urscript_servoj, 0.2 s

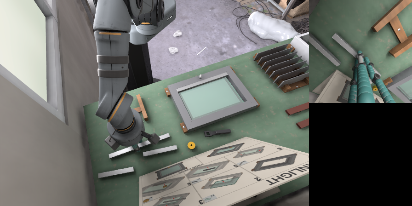R joints 27 31 45 93 -13 49 50, 420 -420 23, 0 -1 -100, -87 50 0, 24. Torso joints 761. Base. Camera 640 -485 661, -39 33 -86, 75 66 -9
servoj([0.4651, 0.5420, 0.7848, 1.6174, -0.2317, 0.8523, 0.8684])
rq_move(207)
set_torso([0.761])
set_base([0.000, 0.000, 0.0000])

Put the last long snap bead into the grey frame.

servoj([0.4674, 0.5373, 0.7466, 1.6202, -0.2434, 0.8937, 0.8585])
rq_move(227)
